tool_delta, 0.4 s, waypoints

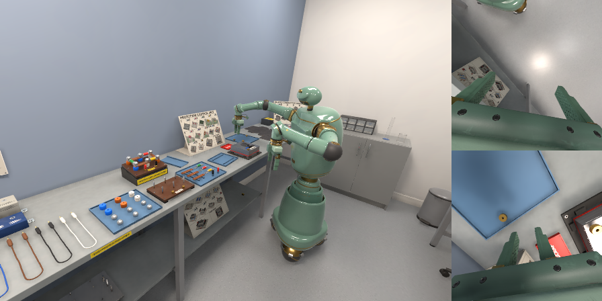R 134 528 1787, 0 100 0, 55 0 -84, 30. L 306 504 1115, -1 100 0, 8 0 -100, 110. Base. Camera 627, 2 37 93, 100 -7 0

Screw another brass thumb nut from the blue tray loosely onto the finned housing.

R520443528500500458500 L500500500 B500500500
